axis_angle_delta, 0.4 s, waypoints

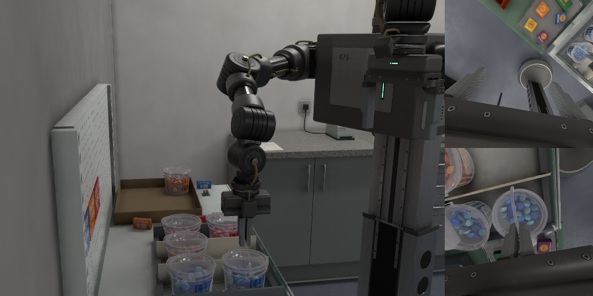R 549 24 140, 0 0 -100, -91 42 0, 4. L 505 382 471, 0 0 -100, 0 -100 0, 110. Base. Camera 1192 850 610, -56 -80 -22, -82 57 1

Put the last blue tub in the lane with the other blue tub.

right position: 0.0 0.0 -0.1; rotation: 0.06 1.00 -0.07 0.1; gripper: 1.4
left position: 0.0 0.0 0.0
base: 0.0 0.0 0.0
